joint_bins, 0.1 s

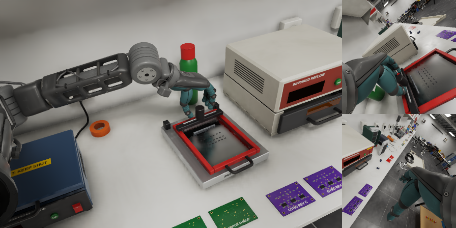R joints 115 9 -90 77 -101 85 -111, 585 64 1292, 0 0 -100, 100 0 0, 96, tips 15 -12 123, 21 106 124, 4 106 125, -13 107 122. L joints -28 65 30 121 53 -58 23, 480 471 1044, 16 2 -99, -99 -6 -16, 46, tips 15 -16 124, 21 -77 125, 4 -77 125, -12 -78 122. Torso joints 412. Camera 205 -77 1505, 26 75 -61, 92 -38 -8

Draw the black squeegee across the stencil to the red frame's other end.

128 128 128 128 128 128 128 255 128 128 128 128 128 128 128 128 128 128 128 128 128 128 128 128 128 128 128 122 128 128 128 128 128 128 128 128 128 128 128 128 128
